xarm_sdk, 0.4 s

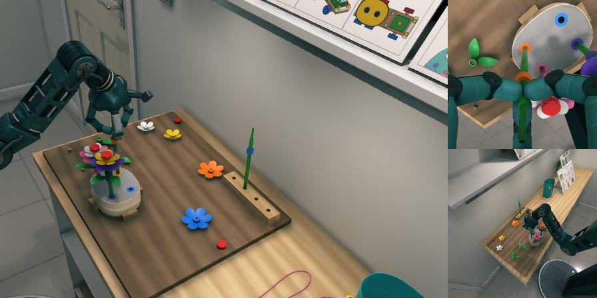R 429 -8 1002, 3 0 -100, -93 -36 -3, 5, tips 0 -9 135, 10 6 136, -11 6 136. Base. Camera 119 -850 1634, 49 62 -61, 82 -58 7
arm.set_servo_cartesian([429.1, -7.5, 1001.7, -178.5, -0.6, -69.0])
arm.set_gripper_position(30)
arm.move_thumb(0.0, -9.5, 135.4)
arm.move_index(9.6, 5.5, 135.7)
arm.move_middle(-10.5, 6.1, 135.6)
base.move(0.0, 0.0, 0.0)

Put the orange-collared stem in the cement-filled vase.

arm.set_servo_cartesian([429.3, -7.5, 991.0, -178.5, -0.6, -69.0])
arm.set_gripper_position(0)
arm.move_thumb(0.0, -5.3, 133.8)
arm.move_index(-5.4, 1.5, 123.7)
arm.move_middle(4.5, 1.1, 123.6)
